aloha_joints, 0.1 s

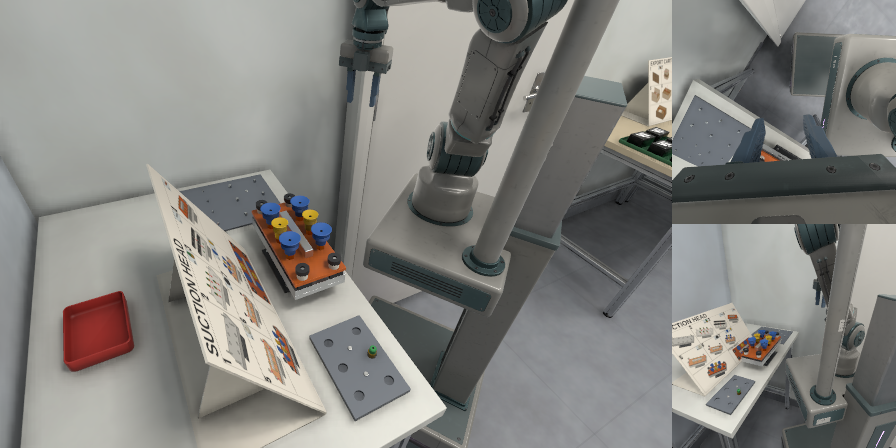R joints 69 -34 45 131 24 77 47, 308 -3 285, 0 0 -100, -99 -13 0, 45. Torso joints 527. Base. Camera -33 831 621, 32 -71 -63, -88 -46 7
[1.208, -0.598, 0.781, 2.278, 0.416, 1.336, 0.816, 0.41, 0.527, 0.000, 0.000, 0.000]

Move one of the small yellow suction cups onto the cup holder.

[1.196, -0.599, 0.859, 2.248, 0.458, 1.340, 0.895, 0.41, 0.527, 0.000, 0.000, 0.000]
